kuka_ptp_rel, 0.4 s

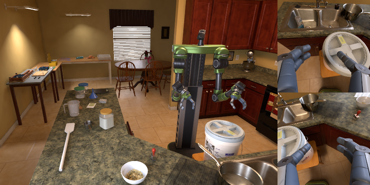R joints 15 2 134 51 -94 80, 558 -230 1163, 77 0 -64, 0 -100 0, 70, tips 0 -44 146, 12 43 147, -12 43 147. L joints 14 1 135 50 -94 80, 556 229 1164, 77 1 -64, 1 -100 0, 70, tips 0 45 146, 12 -42 147, -12 -43 147. Torso joints 720. Base. Camera 2052 -714 1859, -94 3 -35, 3 100 1

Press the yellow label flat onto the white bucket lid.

R: PTP_REL {A1 -0.03, A2 -0.19, A3 0.11, A4 -0.03, A5 0.06, A6 -0.05}
R: GRIP(69.7)
L: PTP_REL {A1 0.13, A2 0.14, A3 -0.28, A4 0.09, A5 0.02, A6 -0.16}
